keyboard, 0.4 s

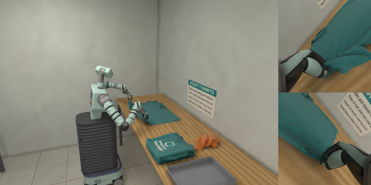R 50 900 1819, -6 100 -2, 95 7 30, 1, tips 14 36 103, 18 49 105, 4 49 104. L -135 847 2291, -6 100 -2, -95 -7 -30, 0, tips 13 -35 103, 17 -48 105, 4 -47 104. Base. Camera 960, 0 31 95, 100 1 0

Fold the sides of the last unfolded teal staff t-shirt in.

R> d23 r7 w5 k1 j3 x1 thumb -1 1 -1 L> d39 r18 w18 k1 j3 x1
